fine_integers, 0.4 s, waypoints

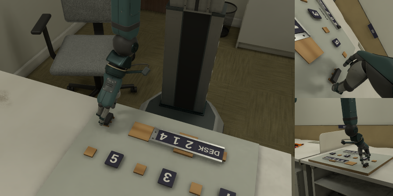R 567 -162 61, -1 -20 -98, 100 -6 0, 44, tips 16 6 125, 15 85 125, 7 44 74. Camera 1059 136 689, -68 -22 -70, -31 95 0
56686,-16219,6097,21748,20573,-2199,4351,1556,601,12459,1523,8542,12520,661,4362,7411

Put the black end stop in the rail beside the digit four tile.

56681,-16228,4339,21748,20558,-2209,3850,1557,875,12458,1525,8326,12520,662,4363,7422
